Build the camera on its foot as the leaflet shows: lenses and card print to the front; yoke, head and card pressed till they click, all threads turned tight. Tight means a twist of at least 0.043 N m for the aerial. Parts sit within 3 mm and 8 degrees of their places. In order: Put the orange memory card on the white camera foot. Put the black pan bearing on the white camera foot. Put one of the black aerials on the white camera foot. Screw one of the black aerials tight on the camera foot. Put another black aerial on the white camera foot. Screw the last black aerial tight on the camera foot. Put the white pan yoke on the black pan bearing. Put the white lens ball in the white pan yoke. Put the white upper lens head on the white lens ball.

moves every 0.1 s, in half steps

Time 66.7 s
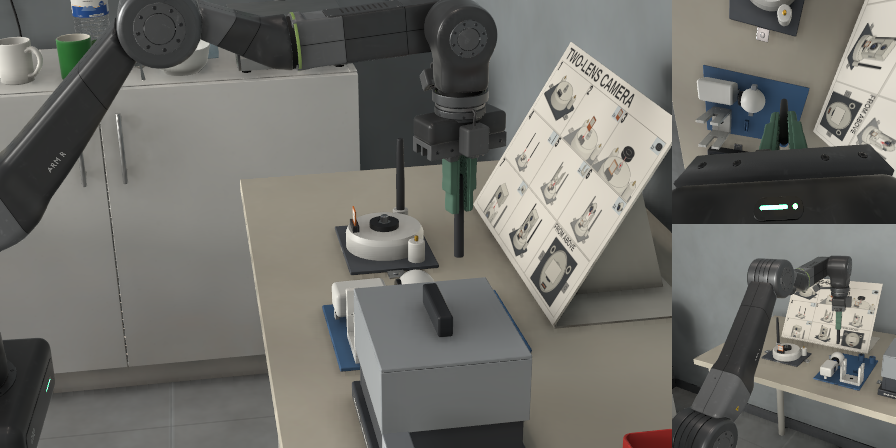C523 R536639589500600500586500550010e444574589

R469502585500406500500
R469506585500406500500
R468510584500406500500
R467514581502408501500
R472514573502418501500
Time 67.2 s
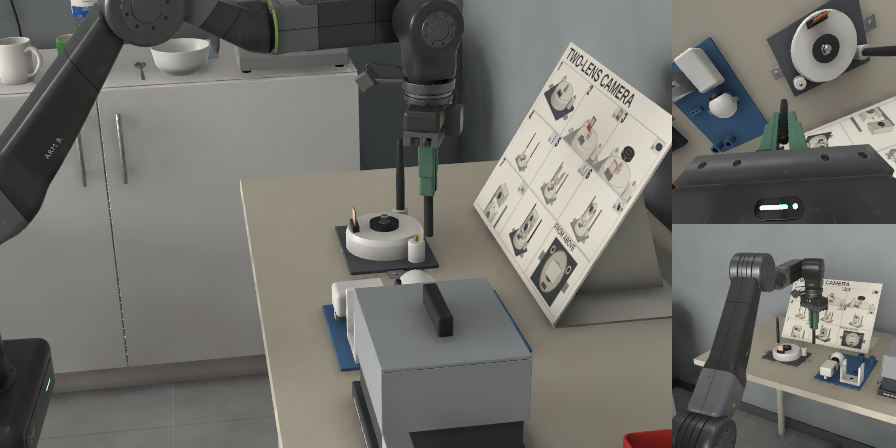C523 R528641610500600500525500597010e437570599

R478512560501432498500
R482508542501452498500
R487502525500472500500
R493500510500486500500
hold
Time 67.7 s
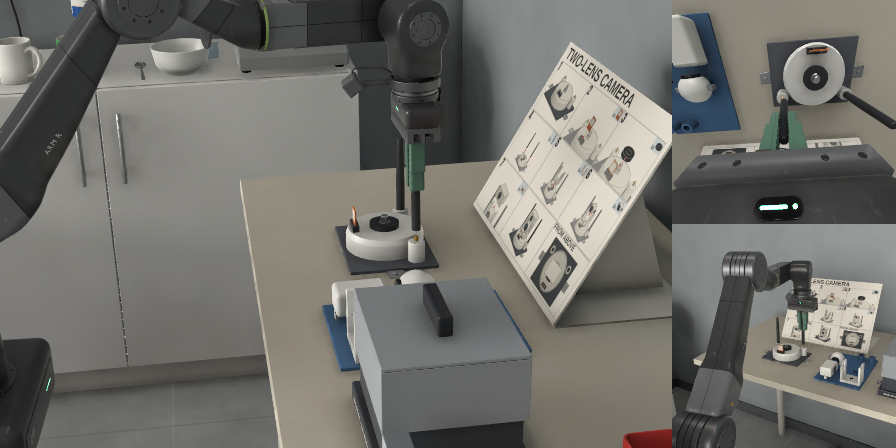C523 R525644620500600500485500599010e435569603

hold
hold
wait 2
R500498496
hold
hold
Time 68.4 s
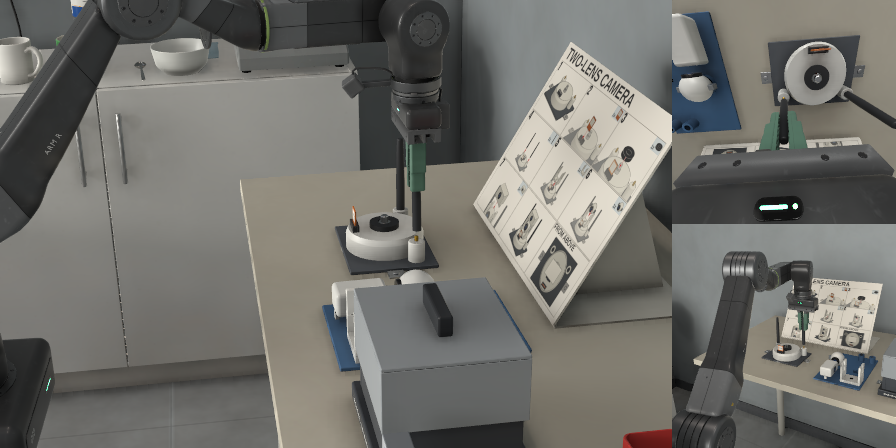C523 R525644620500600500485500599010e435569603

hold
R498500499
R498502499
R498506499
R497508497
R497510497
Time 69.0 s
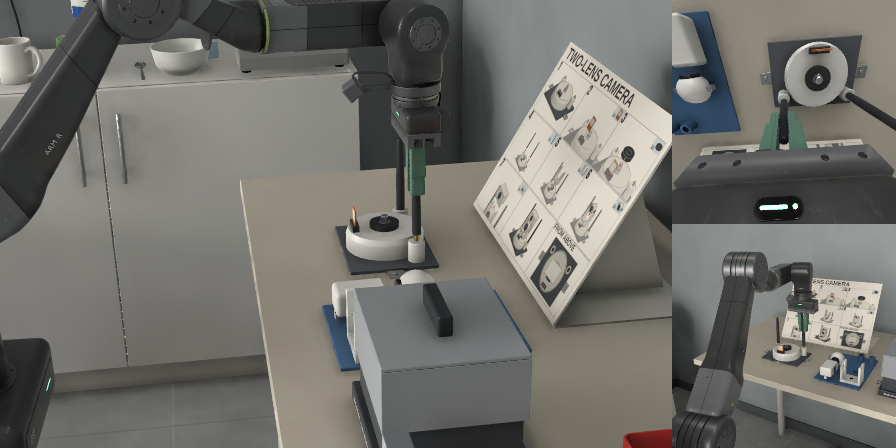C523 R525645620500600500485500599010e435569603

R498510499
R498508499
R498506499
hold
hold
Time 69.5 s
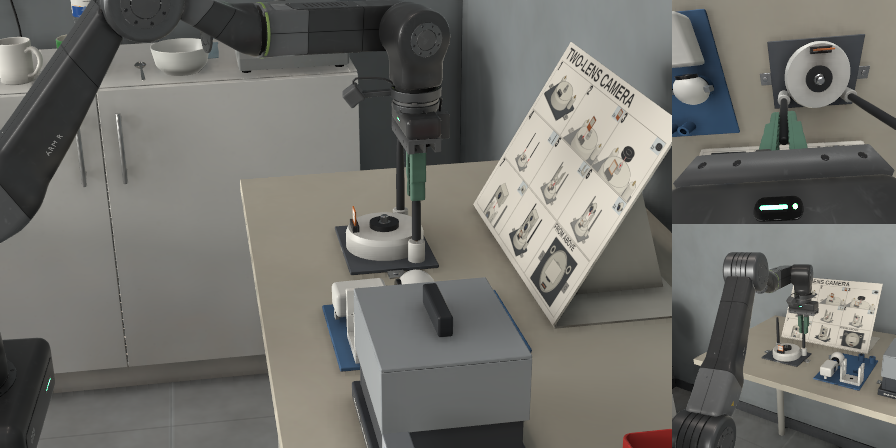C523 R525647620500600500485500599010e436569603

R498500499502550501500
R498500499502600501500
R497500501500620500500
R497500501500620500500
R497500501502620501500
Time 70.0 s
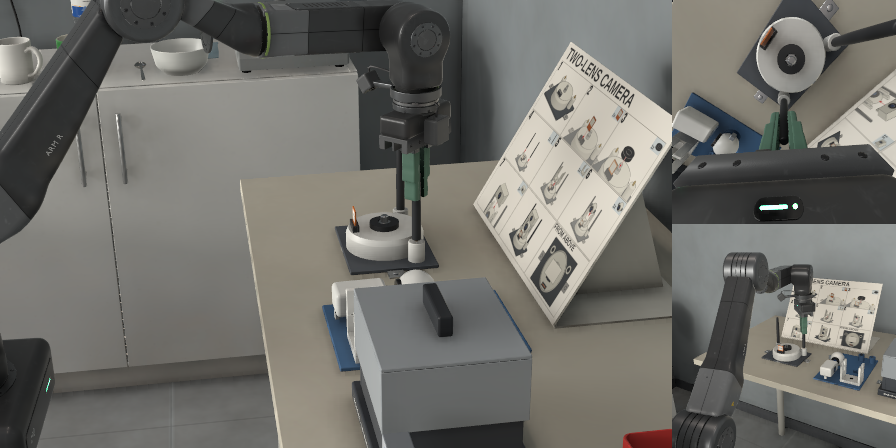C523 R525647620500600500570500571010e436569603

R498500499500620500500
R498500499500620500500
R498500499502620501500
R498500499502620501500
R497500501500620500500
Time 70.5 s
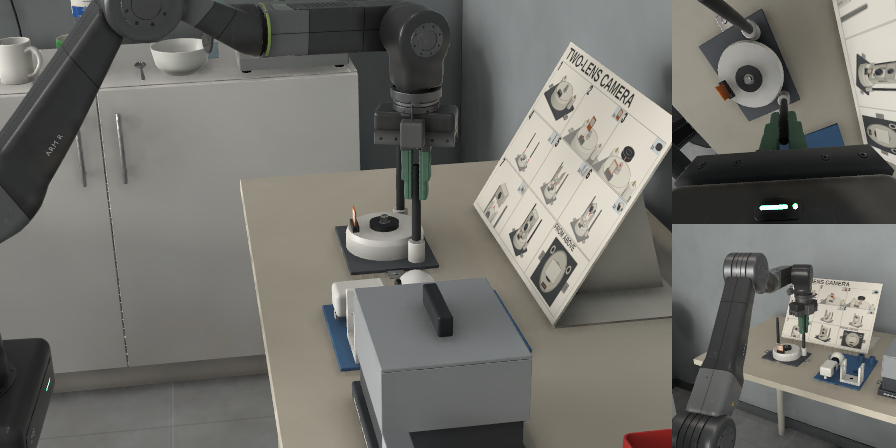C523 R525647620500600500598500479010e436570603

R497500501500620500500
R498500499502620501500
R498500499502622501500
R498500499500622500500
R498500499500620500500
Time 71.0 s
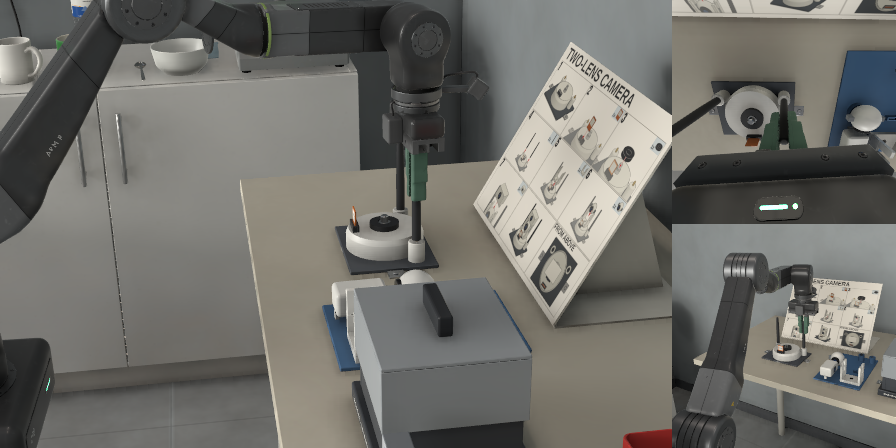C523 R525647620500600500512500401010e436570603

R498500499502620501500
R498500499502620501500
R498500499500620500500
R498500499500620500500
R498500499501620498500
